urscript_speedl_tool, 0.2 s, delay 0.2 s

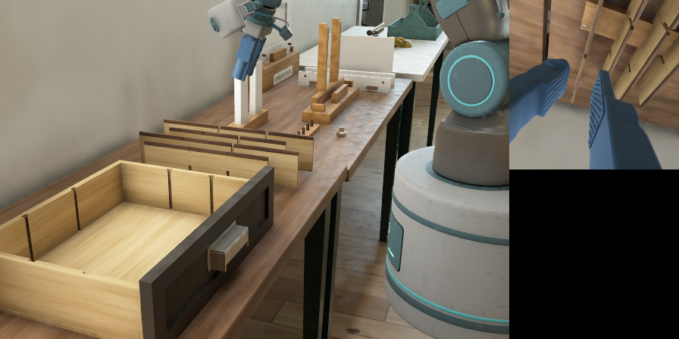R -33 290 1426, -31 94 12, -36 0 -93, 26. Base. Camera 1328, 0 35 94, 100 0 0

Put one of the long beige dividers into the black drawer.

speedl(in_tool([0.032, 0.001, 0.082, 0.00, 0.00, 0.00]), a=5)
rq_move(183)
set_base([0.000, 0.000, 0.00])
